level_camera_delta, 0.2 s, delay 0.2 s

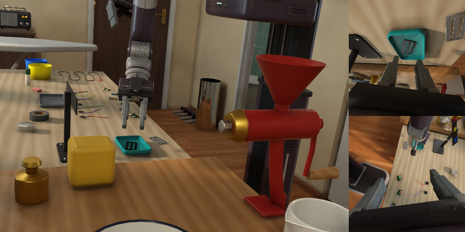R -148 95 1322, 27 73 -63, -75 -24 -61, 94. L -80 320 991, 3 78 -62, 100 -1 4, 36. Camera 1154, 3 28 96, 100 -9 0

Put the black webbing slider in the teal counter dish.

R500500501500500500500 L499442530499499500545
